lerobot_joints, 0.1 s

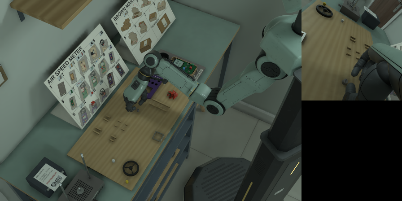R joints -31 19 92 36 -98 -64, 460 369 814, 0 0 -100, -25 97 0, 9, tips 22 37 129, 23 76 131, 8 52 90, -13 48 80. Torso joints 612. Base. Camera -490 780 2288, 52 -27 -81, -47 -88 -1
{"j1.pos": -30.7, "j2.pos": 18.9, "j3.pos": 92.5, "j4.pos": 35.5, "j5.pos": -97.7, "j6.pos": -64.3, "grip.pos": 7, "thumb_x.pos": 22.2, "thumb_y.pos": 36.6, "thumb_z.pos": 128.8, "index_x.pos": 23.4, "index_y.pos": 76.3, "index_z.pos": 130.6, "middle_x.pos": 8.1, "middle_y.pos": 52.4, "middle_z.pos": 89.8, "ring_x.pos": -13.3, "ring_y.pos": 48.4, "ring_z.pos": 79.7, "t1.pos": 612.4, "forward.pos": 0.0, "left.pos": 0.0, "turn_left.pos": 0.0}

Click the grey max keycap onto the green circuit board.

{"j1.pos": -31.1, "j2.pos": 18.2, "j3.pos": 92.7, "j4.pos": 35.5, "j5.pos": -97.5, "j6.pos": -64.8, "grip.pos": 8, "thumb_x.pos": 22.3, "thumb_y.pos": 36.9, "thumb_z.pos": 128.9, "index_x.pos": 23.6, "index_y.pos": 75.9, "index_z.pos": 130.5, "middle_x.pos": 7.4, "middle_y.pos": 52.6, "middle_z.pos": 89.8, "ring_x.pos": -13.3, "ring_y.pos": 48.4, "ring_z.pos": 79.1, "t1.pos": 612.4, "forward.pos": 0.0, "left.pos": 0.0, "turn_left.pos": 0.0}
